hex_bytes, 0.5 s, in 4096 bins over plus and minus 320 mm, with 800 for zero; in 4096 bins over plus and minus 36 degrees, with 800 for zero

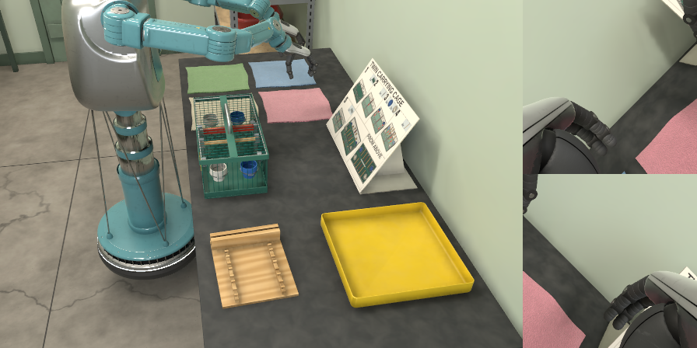R 140 868 1763, 9 100 2, 97 -10 22, 56, tips 15 11 125, 21 82 125, 4 82 125. L 111 869 1952, 9 100 1, -99 10 -10, 55, tips 15 -12 125, 21 -82 126, 4 -82 126. Base. Camera 1855, 0 60 80, 100 1 0

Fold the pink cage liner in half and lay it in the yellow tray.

7E87DCA478997F983269F80080080080080080080080080080A814A4976D8087C96C4800800800800800800800800800800800800
